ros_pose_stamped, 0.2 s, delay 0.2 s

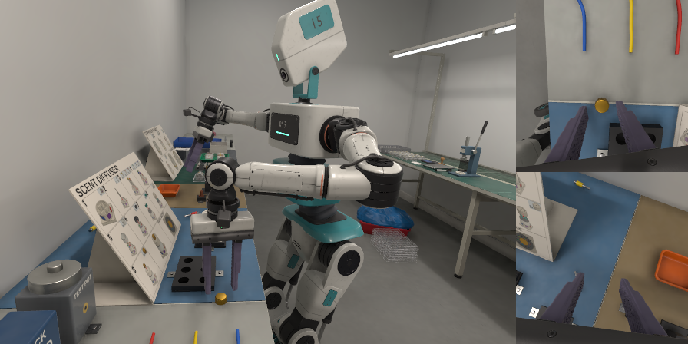R 430 -232 182, 37 -2 -93, -7 -100 -1, 60. L 467 353 43, 0 0 -100, 99 -12 0, 48. Base. Camera 641 918 449, -39 -89 -24, -92 39 5
right_pose: {position: {x: 0.4304, y: -0.2321, z: 0.1821}, orientation: {x: 0.982, y: -0.036, z: 0.188, w: 0.002}}
right_gripper: {position: 0.0598}
left_pose: {position: {x: 0.4675, y: 0.3531, z: 0.0428}, orientation: {x: 0.747, y: 0.665, z: -0.001, w: 0.001}}
left_gripper: {position: 0.0481}
base: {forward: 0.0000, left: 0.0000, turn_left: 0.000}

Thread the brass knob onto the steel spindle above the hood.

right_pose: {position: {x: 0.4371, y: -0.3181, z: 0.1799}, orientation: {x: 0.977, y: -0.099, z: 0.190, w: 0.018}}
left_pose: {position: {x: 0.4677, y: 0.3533, z: 0.0431}, orientation: {x: 0.748, y: 0.663, z: 0.000, w: 0.001}}
base: {forward: -0.0001, left: 0.0000, turn_left: 0.000}
